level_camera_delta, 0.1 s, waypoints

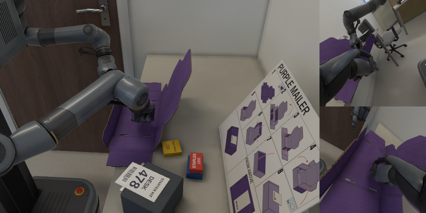R -76 597 696, -3 100 -8, 25 8 97, 0, tips 35 77 95, 29 110 120, 6 41 65, -13 38 59. L -226 597 946, 9 97 -23, -35 25 90, 0, tips 35 -77 95, 30 -110 121, 6 -40 64, -13 -37 59. Base. Camera 1394, -1 59 81, 100 2 0

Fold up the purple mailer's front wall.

R497514497493500502500t500500500i499491503m500499501r500500500 L509503530499508499500t500500500i499501501m500500500r500500499 B500500500
